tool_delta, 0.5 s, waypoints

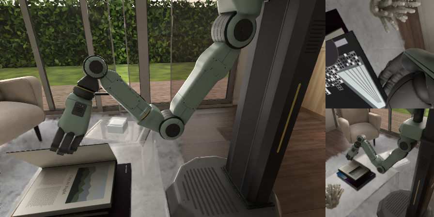R -318 338 513, -58 79 20, 14 34 -93, 51, tips 19 21 148, 27 90 149, 5 92 150, -16 91 146. Camera 1003, 0 40 92, 100 1 0

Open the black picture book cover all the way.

R505437505482486513486t500508500i500492500m500500499r500491500
